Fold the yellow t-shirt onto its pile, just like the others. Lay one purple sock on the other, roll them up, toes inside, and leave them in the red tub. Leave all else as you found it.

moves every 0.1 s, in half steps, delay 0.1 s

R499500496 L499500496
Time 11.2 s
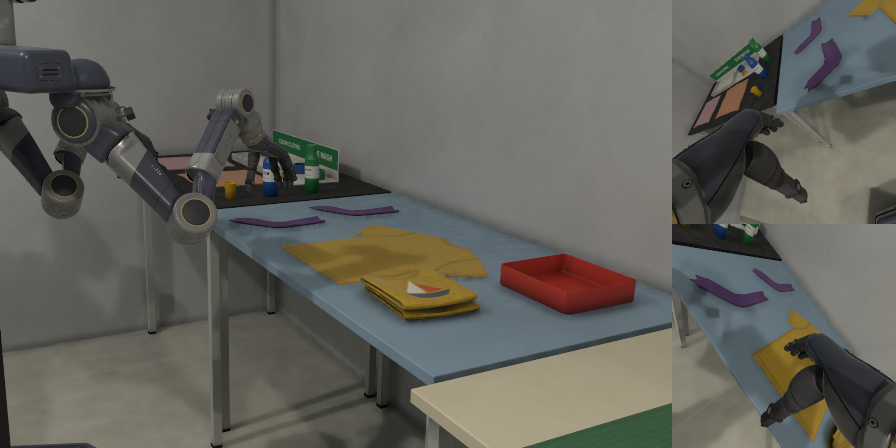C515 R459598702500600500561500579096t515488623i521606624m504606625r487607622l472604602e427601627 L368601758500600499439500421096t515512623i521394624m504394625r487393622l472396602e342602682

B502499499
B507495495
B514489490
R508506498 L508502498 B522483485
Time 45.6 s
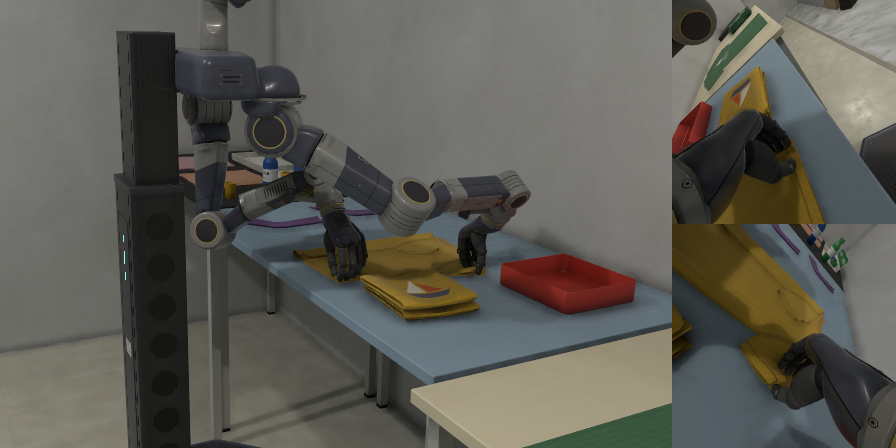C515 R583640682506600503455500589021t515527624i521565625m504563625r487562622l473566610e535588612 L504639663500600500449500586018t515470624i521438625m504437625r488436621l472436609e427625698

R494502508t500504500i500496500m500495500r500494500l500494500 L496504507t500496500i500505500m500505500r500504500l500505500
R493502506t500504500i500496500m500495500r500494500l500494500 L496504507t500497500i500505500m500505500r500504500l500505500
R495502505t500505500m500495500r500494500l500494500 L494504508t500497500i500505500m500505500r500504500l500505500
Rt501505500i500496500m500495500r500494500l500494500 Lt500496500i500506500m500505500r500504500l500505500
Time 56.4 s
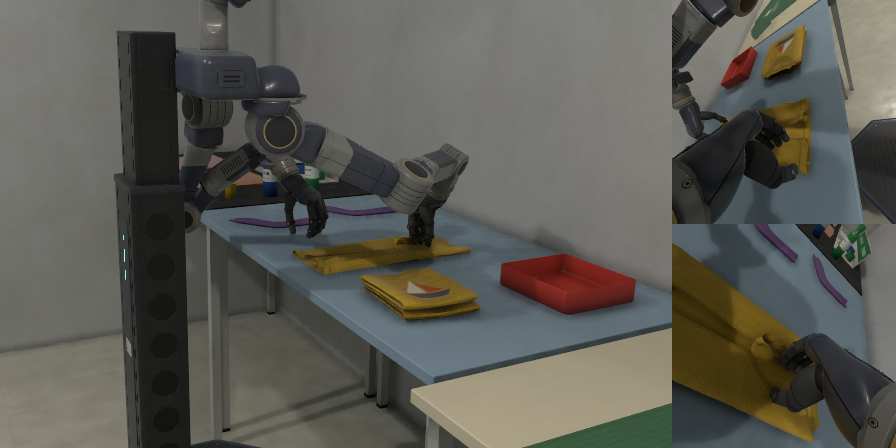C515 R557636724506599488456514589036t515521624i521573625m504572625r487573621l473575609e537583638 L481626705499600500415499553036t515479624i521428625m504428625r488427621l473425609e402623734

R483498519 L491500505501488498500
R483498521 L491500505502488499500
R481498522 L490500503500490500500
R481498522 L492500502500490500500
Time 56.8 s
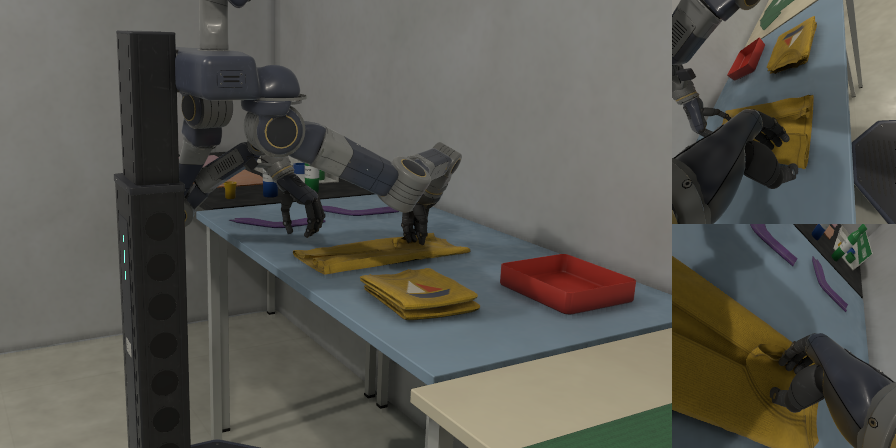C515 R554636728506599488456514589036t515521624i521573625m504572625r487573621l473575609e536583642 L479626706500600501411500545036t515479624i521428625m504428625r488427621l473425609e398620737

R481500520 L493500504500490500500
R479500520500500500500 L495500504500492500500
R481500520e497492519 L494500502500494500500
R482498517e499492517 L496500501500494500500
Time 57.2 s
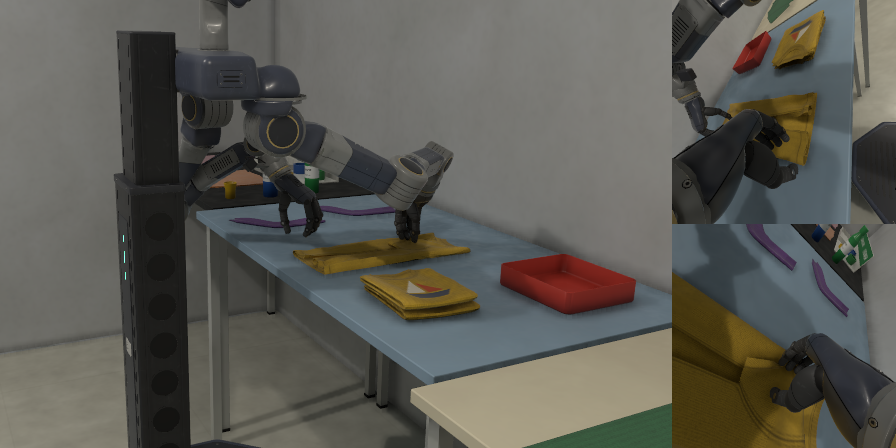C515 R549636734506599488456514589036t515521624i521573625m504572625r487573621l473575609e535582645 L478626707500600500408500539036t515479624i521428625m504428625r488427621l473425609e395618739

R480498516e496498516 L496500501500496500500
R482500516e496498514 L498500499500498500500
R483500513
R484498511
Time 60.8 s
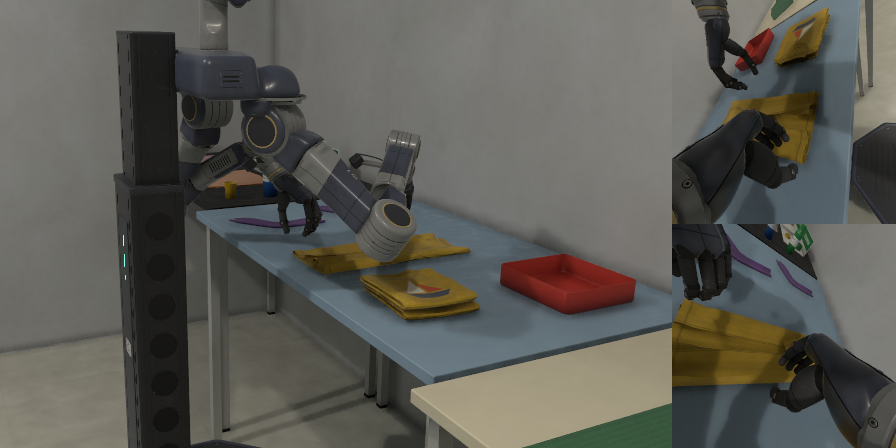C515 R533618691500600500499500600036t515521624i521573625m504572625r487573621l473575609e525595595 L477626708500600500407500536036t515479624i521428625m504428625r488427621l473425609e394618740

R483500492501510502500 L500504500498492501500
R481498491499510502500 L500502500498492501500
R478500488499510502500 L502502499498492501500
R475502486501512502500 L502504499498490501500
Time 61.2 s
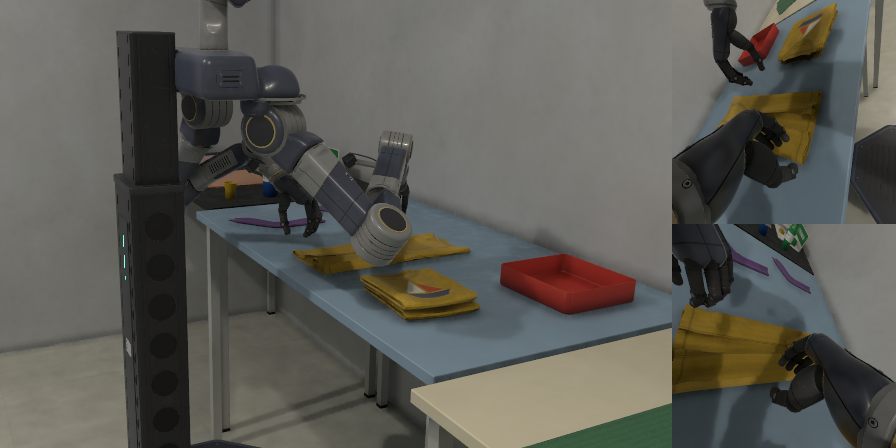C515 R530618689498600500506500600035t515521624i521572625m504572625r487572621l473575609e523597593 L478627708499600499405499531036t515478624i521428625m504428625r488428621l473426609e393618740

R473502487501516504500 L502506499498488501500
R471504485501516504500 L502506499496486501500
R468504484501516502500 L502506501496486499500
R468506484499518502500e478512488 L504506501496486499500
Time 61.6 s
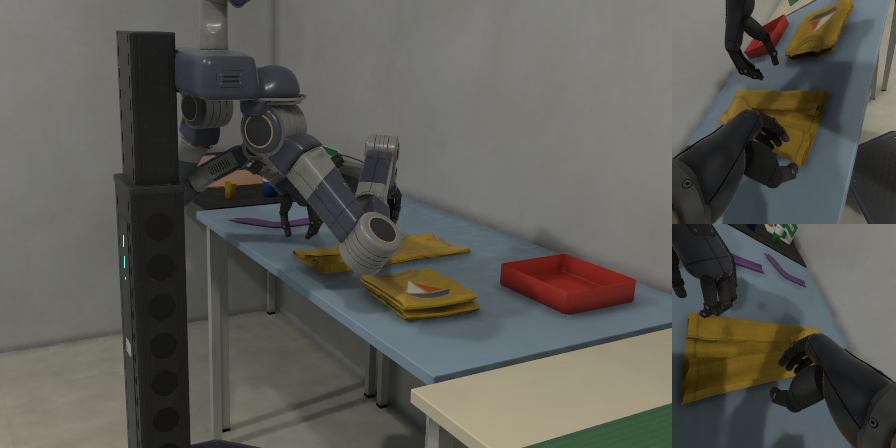C515 R524619686496600501518500598035t515521624i521572625m504572625r487572621l473575609e517601591 L479628708499600496402500522036t515478624i521428625m504428625r488428621l473426609e393617739

R468506484499518504500e476512488 L504506501496486501500
R468508484501518504500e470520490 L504504501496486501500
R468508484501520504500e466522491 L504504499496486501500
R468508484501520504500 L502506499498484499500
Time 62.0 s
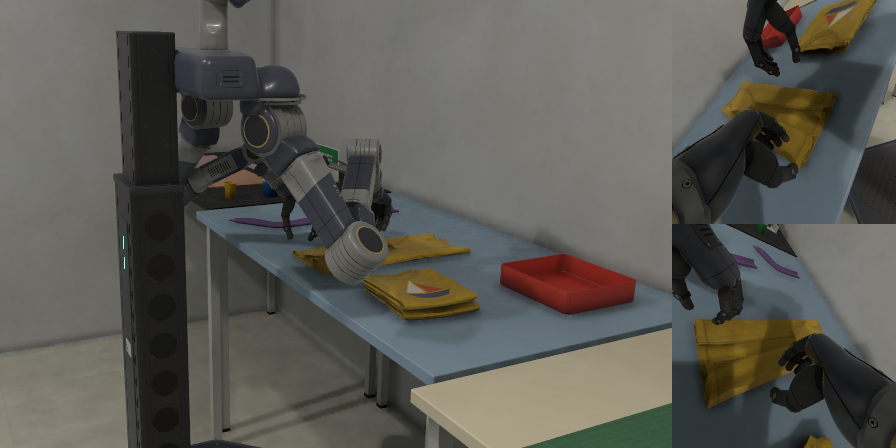C515 R517621683493600502532500595035t515521624i521572625m504572625r487572621l473575609e511605588 L480629708499600493401499511036t515478624i521428625m504428625r488428621l473426609e392617739

R469510486501518504500 L502506501498484499500
R469512486501518504500 L502506501496486501500
R470514488501518502500 L504506499496486499500
R471518492501518502500 L502506499498488499500
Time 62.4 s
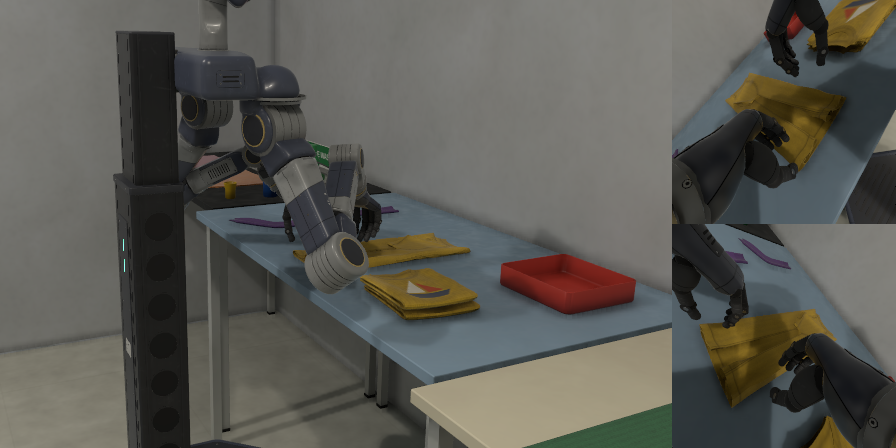C515 R510623679491599504546500589035t515521624i521572625m504572625r487572621l473575609e502609585 L481631708500600490400500499036t515478624i521428625m504428625r488428621l473426609e392617739

R471520494501518502500 L502504501498488501500
R473518493501516502500 L502504501496488501500
R476518494501514502500 L502504499498490499500
R476518496502512501500 L500502500498492499500
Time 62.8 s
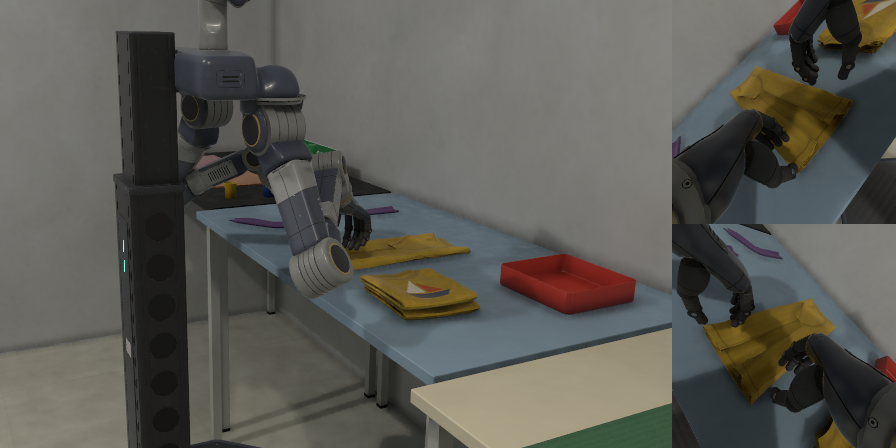C515 R504627678490599506557500582035t515521624i521572625m504572625r487572621l473575609e495611583 L482632708501599488401499490036t515478624i521428625m504428625r488428621l473426609e391617738

R479516498502512501500 L500502500498494501500
R482516497501510502500 L500502500500494500500
R485514498501508502500 Le500498508
R489510497501506502500
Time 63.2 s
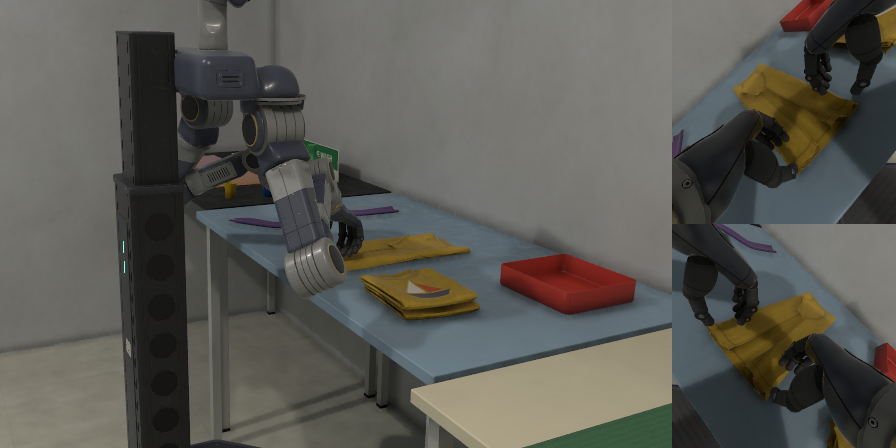C515 R500631678490599509564500577035t515521624i521572625m504572625r487572621l473575609e493610580 L483633708502599487401500485036t515478624i521428625m504428625r488428621l473426609e391617738

R494504500500504500500
hold
hold
R498500499
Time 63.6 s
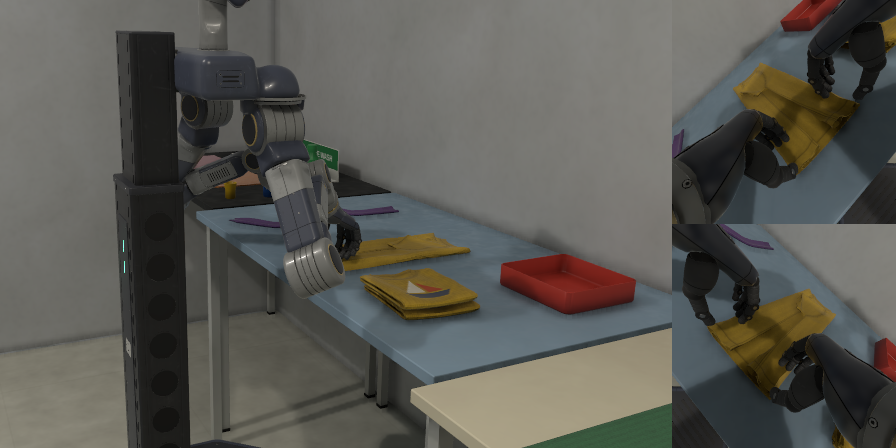C515 R499632678489599509566500575035t515521624i521572625m504572625r487572621l473575609e492610580 L483633708502599487401500485036t515478624i521428625m504428625r488428621l473426609e391617739

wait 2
R498502501 L500504500
R497506503 L500508500
R495510504 L499510502
R495514504e514492498 L499512504
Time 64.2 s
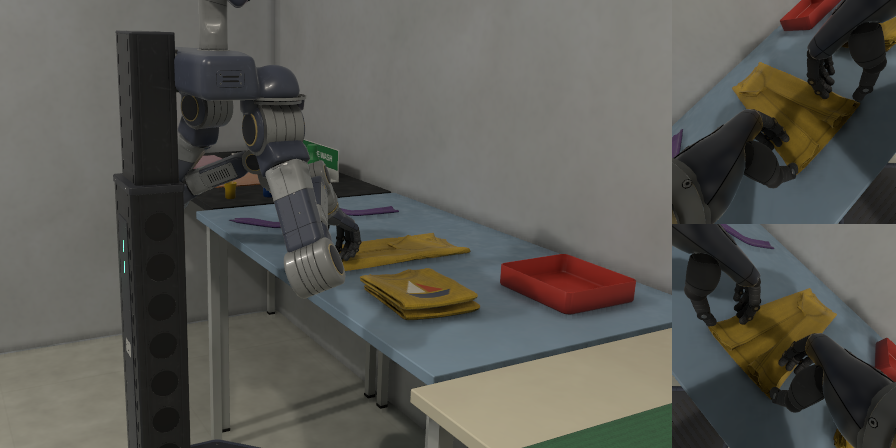C515 R499633678490599509566500575035t515521624i521572625m504572625r487572621l473575609e492610580 L483634708502599487401500485036t515478624i521428625m504428625r488428621l473426609e391617739

R496516501e521488494 L501516502
R496516501e519488493 L500516500
R498514501e510490493 L498514501
R498514499 L498514501
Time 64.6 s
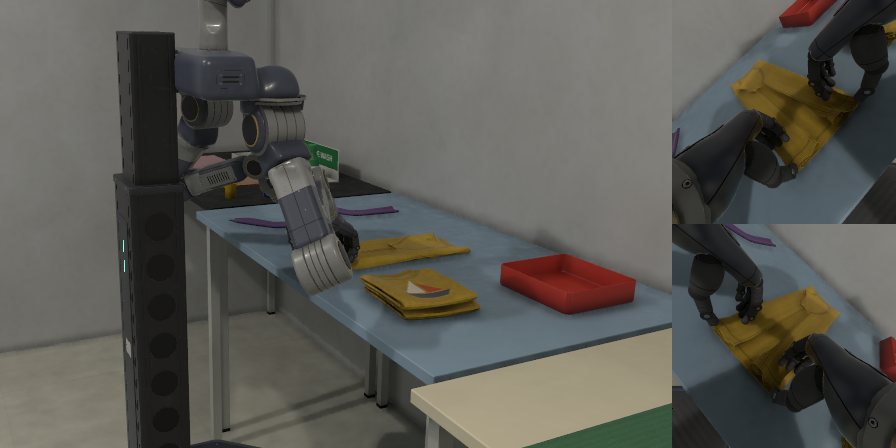C515 R498637679490599509566500575035t515521624i521572625m504572625r487572621l473575609e496608579 L483637709502599487401500485036t515478624i521428625m504428625r488428621l473426609e389616740

R499512498 L498512499
R499508498 L498508499
L498506501m500500501
R500504500
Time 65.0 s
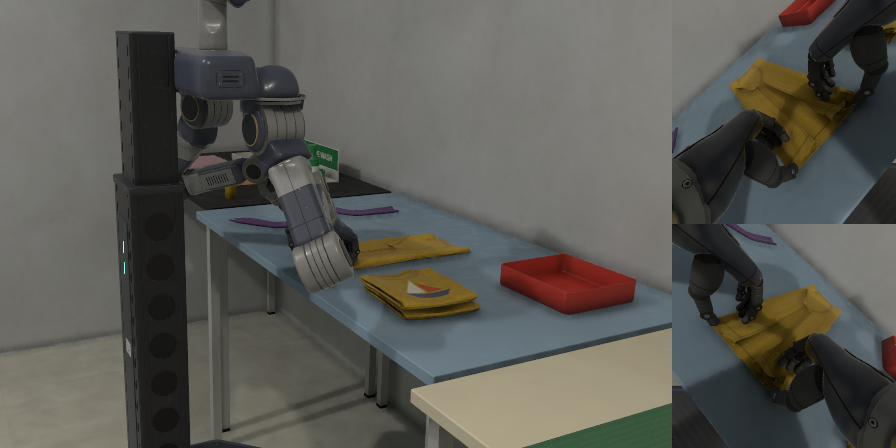C515 R498639679490599509566500575035t515521624i521572625m504572625r487572621l473575609e496606578 L483639709502599487401500485035t515478624i521428625m504428624r488428621l473426609e388614741

Lm500500501
Rr500501501 Lm500500501
hold
Rt500505500i500496500m500496500r500495500l500495500 Lt500495500i500505500m500504501r500504500l500504500
R500502500 L500506500
R502504501i500496500r500494500l500495500 L502506501499500502500m500504500r500504500l500504500
R503504503t500504500i500496500m500497501r500495500l500495500 L502506501t500496500i500505500m500504500r500504500l500505500
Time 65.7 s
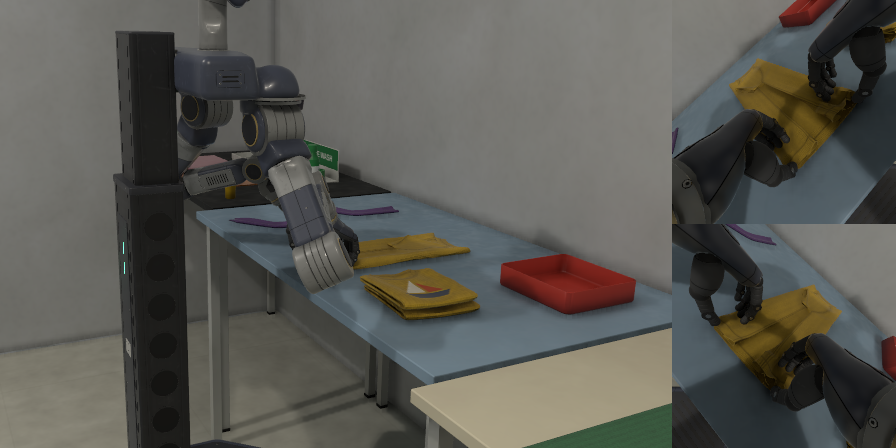C515 R499639679490599509566500575029t515524624i521569625m504569625r487569622l473571609e496607578 L483639709503599487401501485029t515475624i521431625m504431625r488431621l472429609e388614741

R503502503t500504500i500496500m500497501r500495500l500495500 L502506501t500496500m500504500r500504500l500505500
R503502503i500496500m500497501r500494500l500495500 L502506501i500504500r500504500l500505500
Rt500504500i500496500m500496501r500494500l500495500 L502506501t500496500i500505500m500503501r500504500l500506500
R503502503t500504500i500496500m500497501r500494500l500495500 L502504501t500496500i500505500m500503501r500504500l500506500
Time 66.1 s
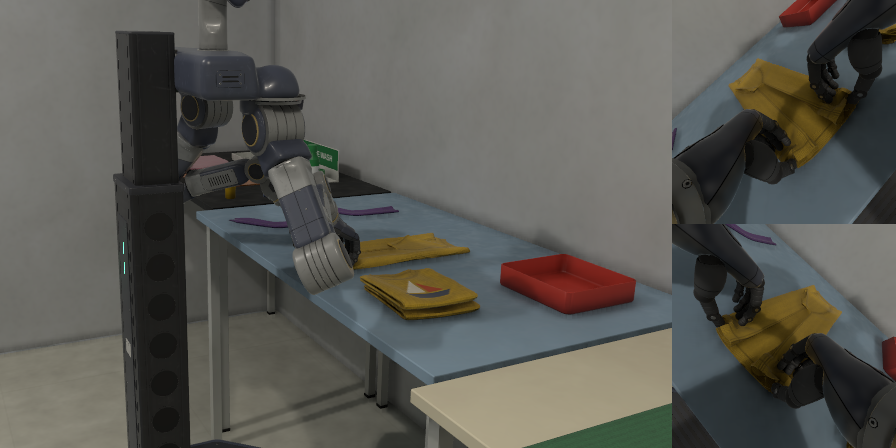C515 R500639680490599509566500575020t515529624i521564625m504564625r487564622l472565609e496607579 L485639709502599486401500485020t515471624i521436625m504436624r488435621l472434609e389615740

R503502503t500504500i500496500m500496501r500494500l500495500 L502504501t499496500i500505500m500503501r500504500l500506500
R503504503t499504500i500496500m500496500r500494500l500495500 L504506501t499495500i500505500m500503501r500504500l500506500
Rt499505500i500496500m500496500r500494500l500495500 L504506501t500495500i500505500m500503501r500504500l500506500
R502504501i500496500m500496501r500494499l500494500 L502506501t500495500i500505500m500503501r500504500l500506500
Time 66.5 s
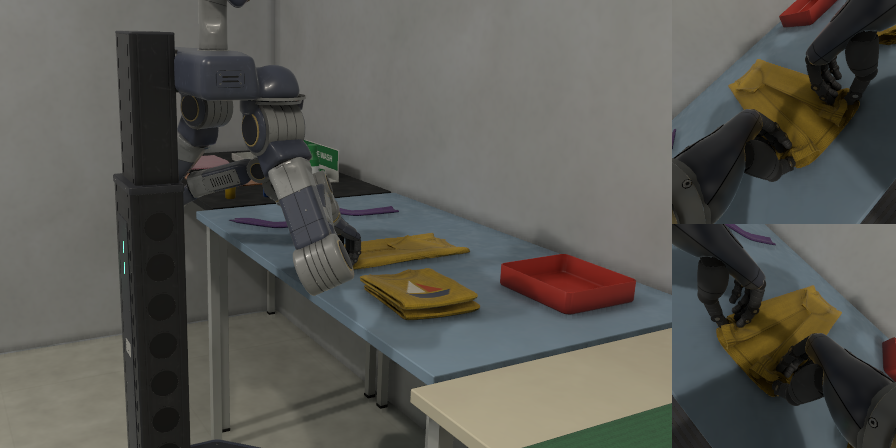C515 R500639681490599509566500575011t515533624i521559625m504558625r487556622l472559609e496608580 L486639709502599486401500485011t515467625i521442625m504441624r488440621l472442610e390616739

R502504501t500505500i500496500r500494499l500494500 L501506502t500494500i500506500m500503501r500504500l500506500
R501504502t500506500i500495500m500497501r500494500l500494500 Lt500494500i500506500m500503501r500504500l501506500
Ri500495500m500496500l501495500 Lt500493499i500506499m500504501r500504500
Rt500507500i500495500m500496501 L498506501t500491499i500506498m500504500r500504500
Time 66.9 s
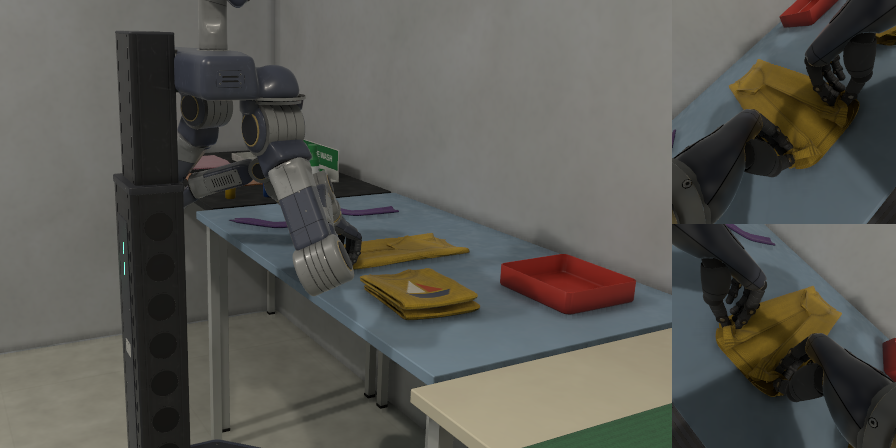C515 R501639681490599509566500575003t515536625i521555626m504554625r487549622l472552609e496609581 L487639710502599486401500485002t515464625i521447626m504445625r488445621l472449610e391617738

Rt500508499i500494499m500498500 Lt500495499i500503499m499500500r500506500
Rt500507498i500497499m499500500 Lt501483494i499509496m500502498r500506500
Rt501519493i499490496m500496498 Lt503471488i498516494m500506497
Rt503531487i498484494m500492497 Lt504464482i497521491m501509496
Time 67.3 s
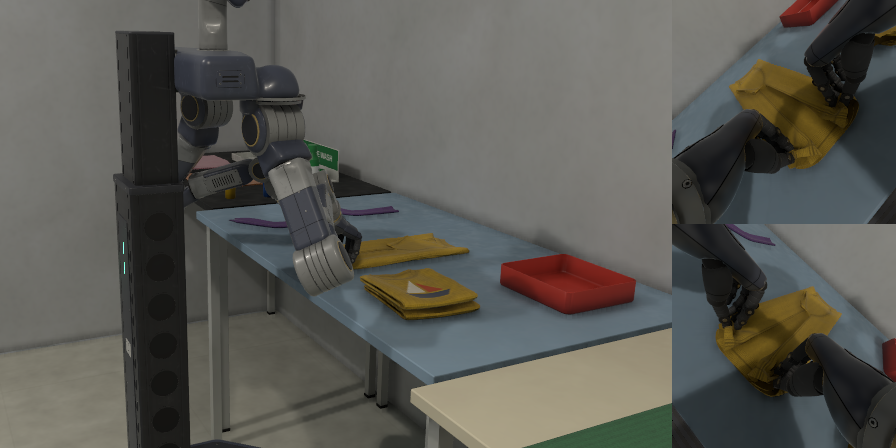C515 R501639681490599509566500575000t515537626i521552626m504552625r487547622l473549609e496609581 L487639710502599486401500485000t515462626i522448626m504446625r488451622l473451610e391617738

R499504498t504539481i498481491m501490496
Lt504464482
Lt503463482
hold
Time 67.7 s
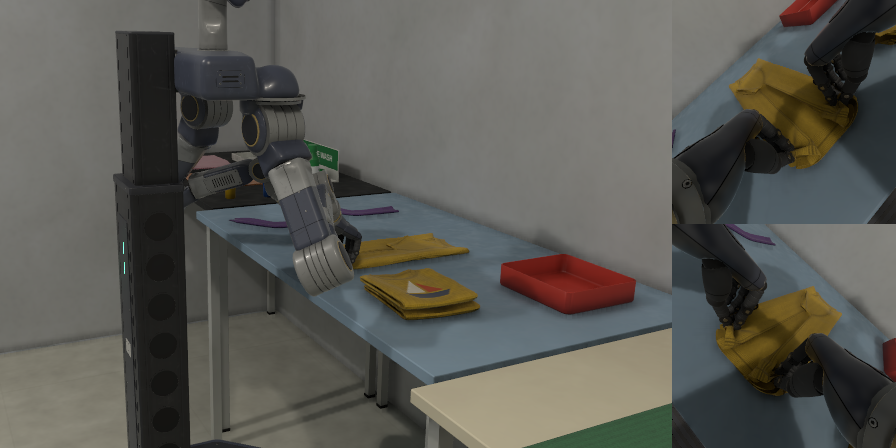C515 R501639681490599509566500575000t515539625i521552626m504550625r487547622l473549609e496609581 L487639710502599486401500485000t516461625i523449626m505449624r488453621l473451610e391617738

hold
R499496498 L498498501
R499486498 L501488502
R502478499 L503478503i496521490
R504470501 L503470503
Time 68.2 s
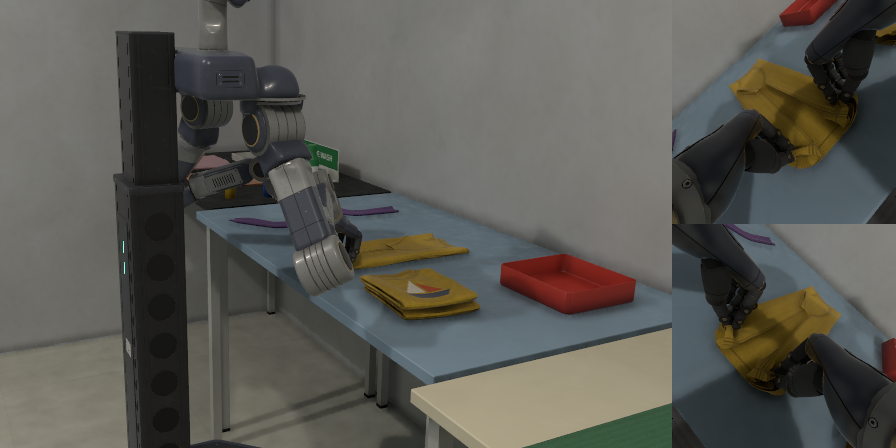C515 R501638681490599509566500575000t515540625i521552626m504550625r487547622l473549609e496609581 L487638710501599486401499485000t516461626i523449626m505449624r488453621l473451610e392618737

R507464502 L504464505
R509460504 L508460506
R514456504e493528541 L513456509
R517456508e494530552 L515454510
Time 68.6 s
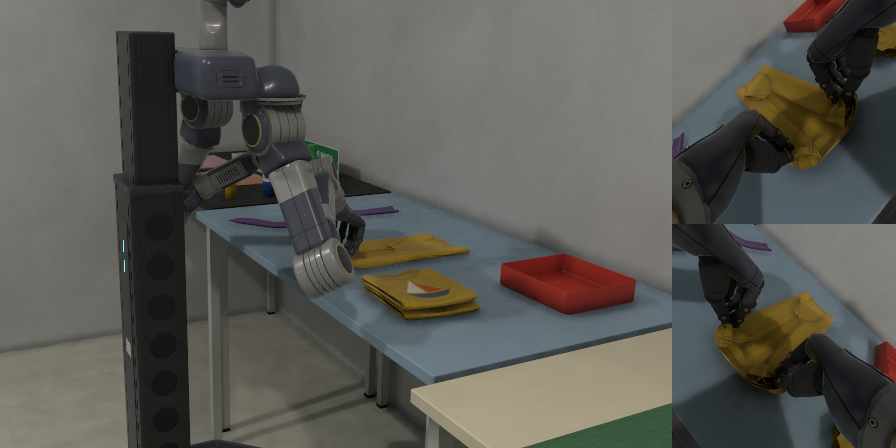C515 R503630682490599509566500575000t515540625i521552626m504550625r487547622l473549609e496612586 L488630711502599486401499485000t516460625i522448626m505449624r488453621l473451610e398622732

R522454511 L518454512
R524454510 L521454515
R526458511 L523458516502500499500
R529460513 L525460516
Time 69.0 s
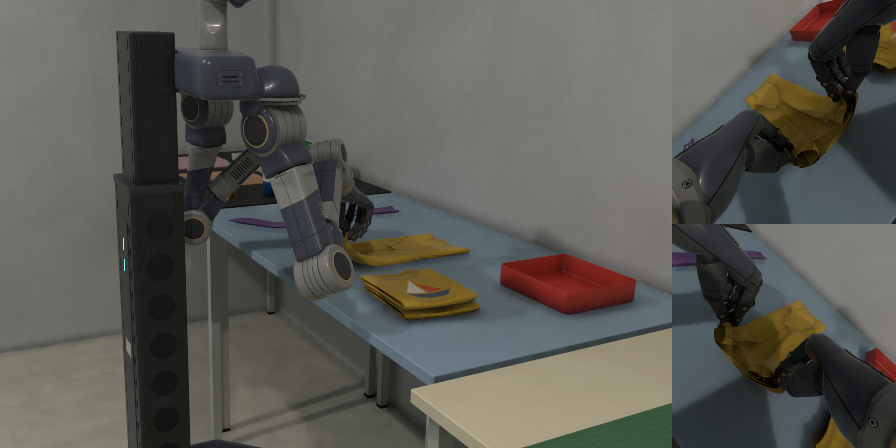C515 R508620684489599509566500575000t515540625i521552626m504550625r487547622l473549609e497618598 L492620714502599486401500485000t516460625i522448626m505449624r488453621l473451610e415627717

R531464514 L528462517
R532466516 L530466517e593480441
R530470517 L530470517e581476455
R529472515 L528474517
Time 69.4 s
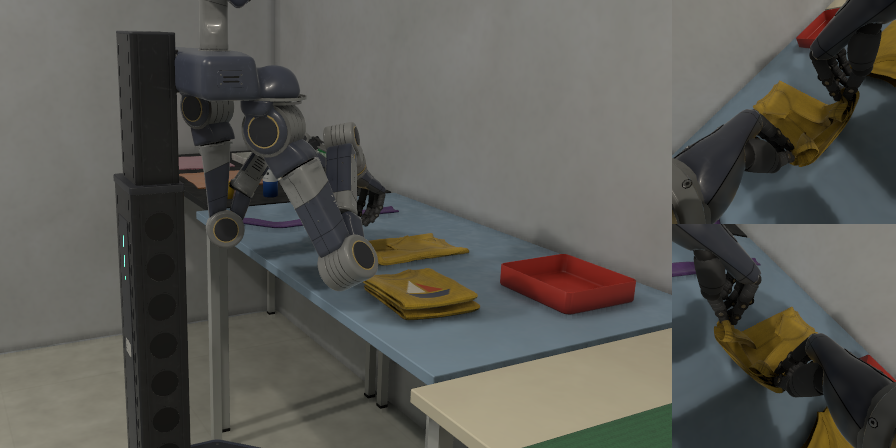C515 R515612687489599509566501575000t515540625i521552626m504550625r487547622l473549609e509614606 L499612718502599487401500485000t516460625i522448626m505449624r488453621l473451610e436625702

R527476515 L525478516
R525480514 L523480514
R520486511 L520484513
R515490508 L515488510
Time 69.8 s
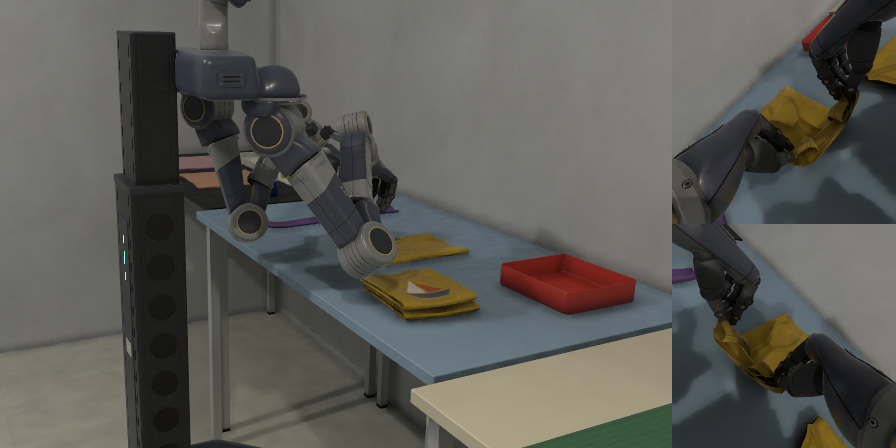C515 R522607690489599509566501575000t515540625i521552626m504550625r487547622l473549609e517609609 L505607722501599487401499485000t516460625i522448626m505449624r488453621l473451610e449620698

R508494506 L507494504
R501496502 L501498502
hold
hold
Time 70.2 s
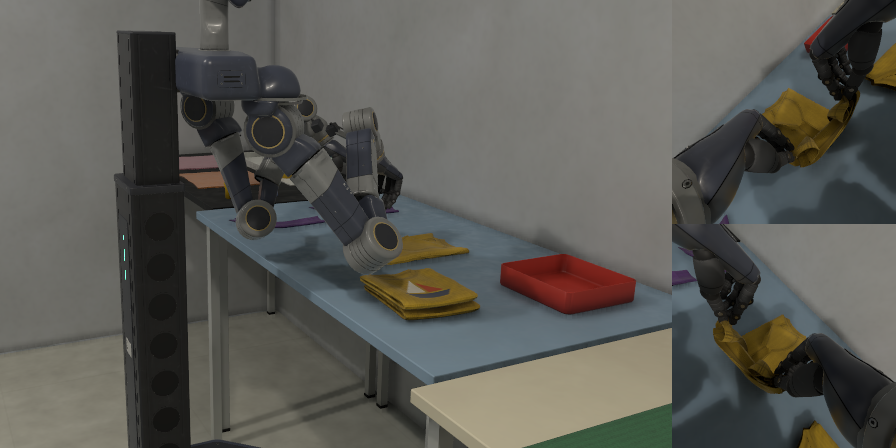C515 R524605692489599509566500575000t515540625i521552626m504550625r487547622l473549609e519607610 L508605723502599487401500485000t516460625i522448626m505449624r488453621l473451610e453618697

hold
hold
R498500501
R498502501
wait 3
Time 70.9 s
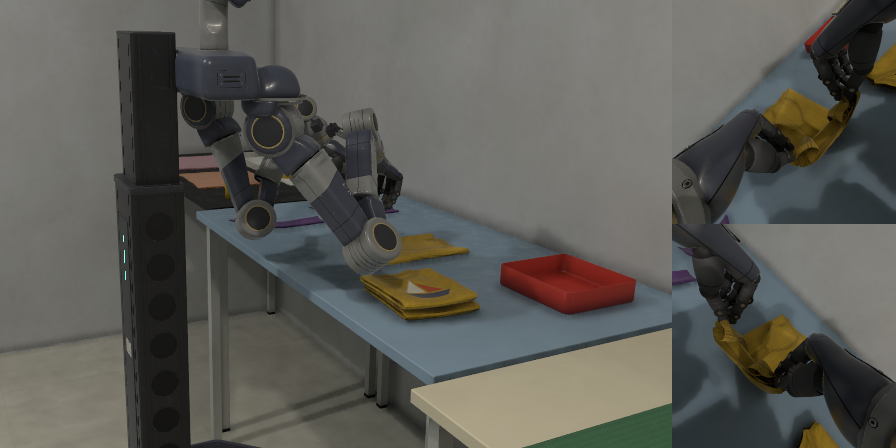C515 R524606692489599509566500575000t515540625i521552626m504550625r487547622l473549609e519608610 L508605723502599487401500485000t516460625i522448626m505449624r488453621l473451610e453618698

R505496505 L505496503
R513492509 L514494506
R520492511 L522492511
R524492512 L524492512
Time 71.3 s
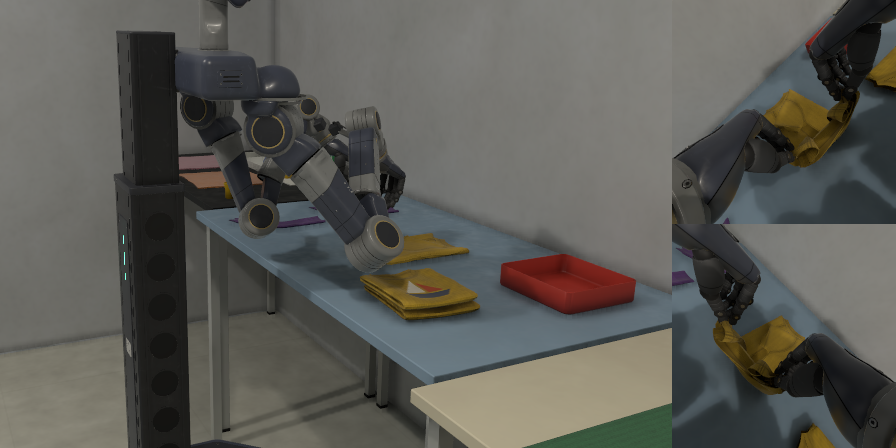C515 R526605693489599509566500575000t515540625i521552626m504550625r487547622l473549609e520607611 L510605724502599487401500485000t516460625i522448626m505449624r488453621l473451610e455617697

R527490515 L527492515
R530492517 L530492517
R534494517 L532492518
R536494519 L536494519
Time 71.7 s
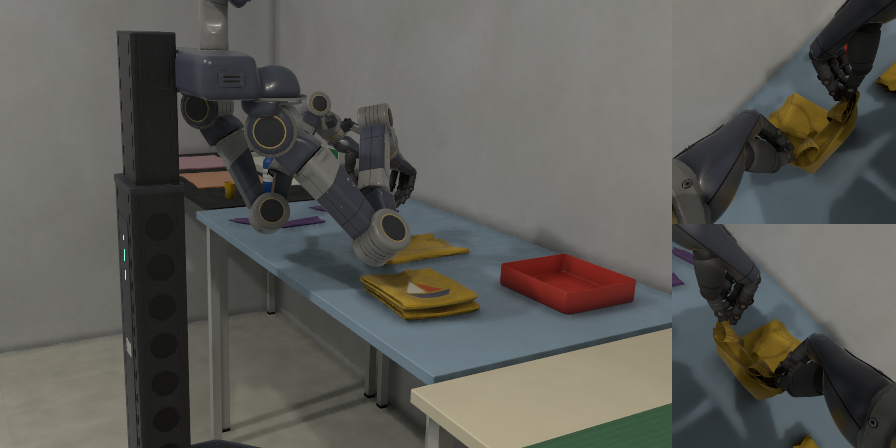C515 R533603696489599509566500575000t515540625i521552626m504550625r487547622l473549609e524604613 L517603727501599487401499485000t516460625i522448626m505449624r488453621l473451610e461614698

R537496521 L539498520
R542498524e519480507 L542500524
R544502525498500501500 L544502523500500500500
R546508524 L546506524499500502500e529478506
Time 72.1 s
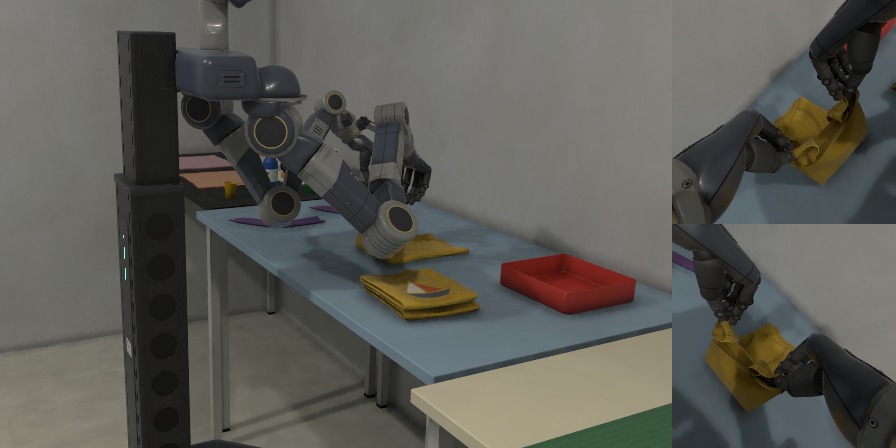C515 R543603701489599508566501575000t515540625i521552626m504550625r487547622l473549609e527600615 L527603732501599487401499485000t516460625i522448626m505449624r488453621l473451610e467610700

R547512526497500503500 L549512526499500504500
R547514526495500505500 L549516526500500506500
R547516526495500504500 L547518526500500506500
R544520525495500504500 L544520525500500506500
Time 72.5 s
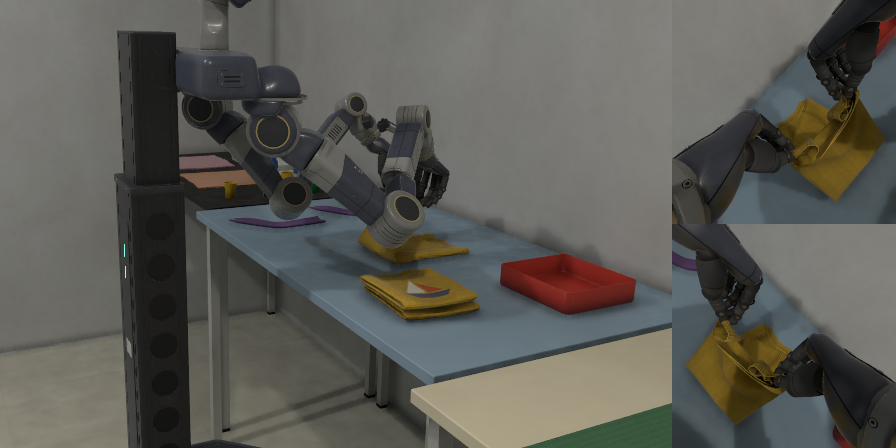C515 R554606707485599505566506575000t515540625i521552626m504550625r487547622l473549609e531596619 L538606738496599486401494485000t516460625i522448626m505449624r488453621l473451610e473605703

R542524524495502504500 L541524522500498506500
R542528524497502503500 L541526522500498506500
R539530522495500504500 L539530522500500506500
R535534519495500504500 L537534521500500506500
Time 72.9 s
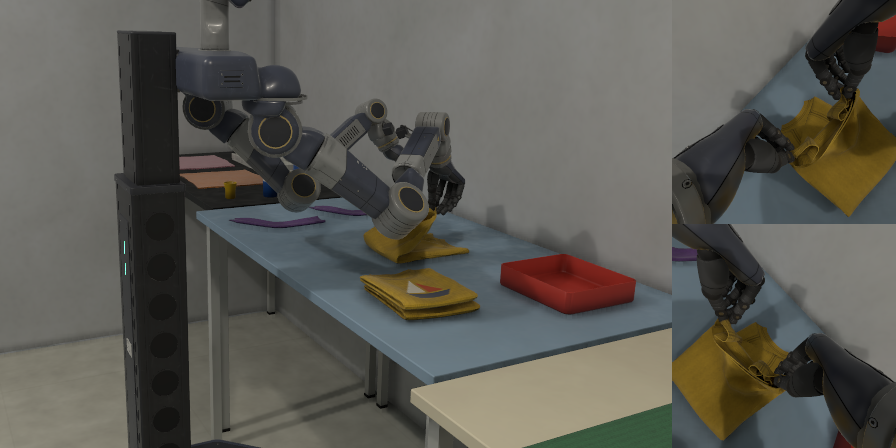C515 R564612713482598501566511575000t515540625i521552626m504550625r487547622l473549609e533593625 L548612743490598485402488485000t516460625i522448626m505449624r488453621l473451610e478601707

R532534518495500504500 L532536518500500506500
R530534517495500504500 L529534515499500504500
R525534514495500504500 L525532514499500504500
R520532511495500504500e506486521 L520532513500500506500
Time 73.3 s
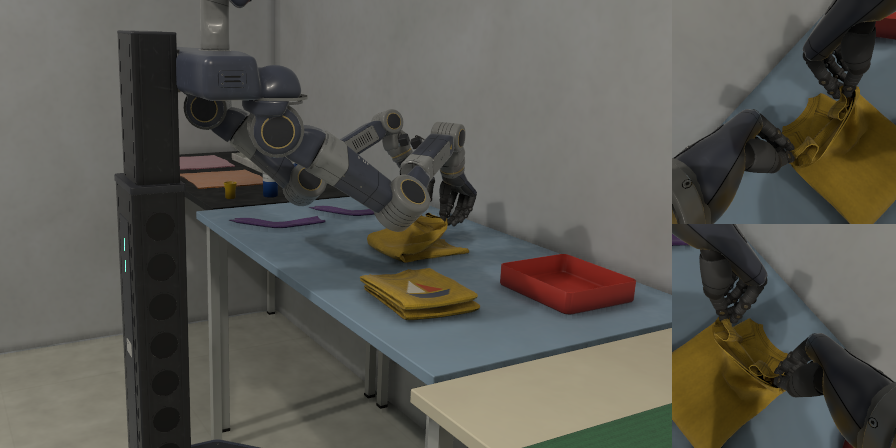C515 R571620716478597496565518574000t515540625i521552626m504550625r487547622l473549609e534590631 L555620747485598484403483486000t516460625i522448626m505448624r488453621l473451610e481598712

R518530512497500503500 L517532510
R515528510497502503500 L515528508499498504500
R512526507497502503500 L512526507499498504500
R510524506 L510524507501500504500
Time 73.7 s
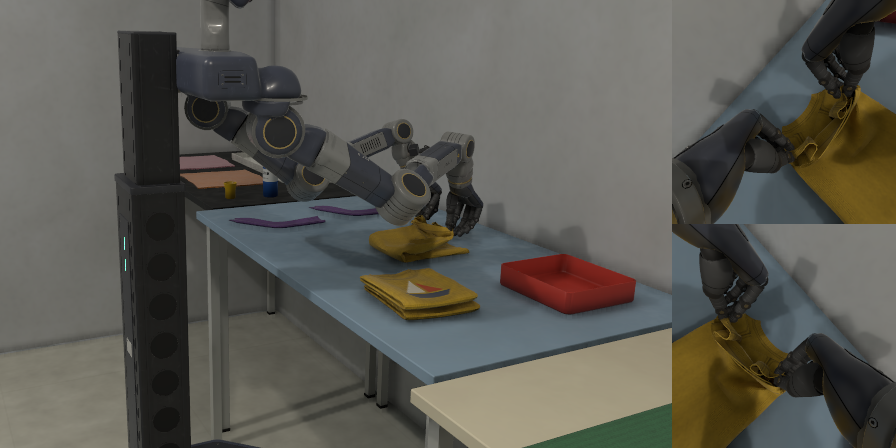C515 R575627719475597493564522573000t515540625i521552626m504550625r487547622l473549609e535588635 L559627749480597483404478485000t516460625i522448626m505448624r488453621l473451610e483596715

R508524506498500501500 L508524506
R505518505497500503500 L505518505499500502500
R501508502 L502508501
R498500501
